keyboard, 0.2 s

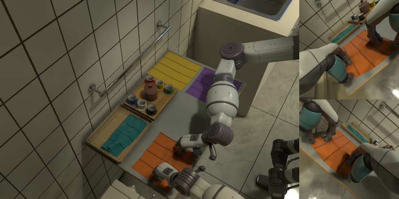R 157 1257 668, 0 100 1, -92 0 38, 33, tips 21 31 153, 30 85 155, 6 85 155. L 48 1257 532, 0 100 0, 71 0 -71, 33, tips 21 -31 153, 30 -85 154, 6 -85 154. Base. Camera 1278, -2 78 63, 100 2 0

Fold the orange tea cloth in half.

R> f5 L> f4
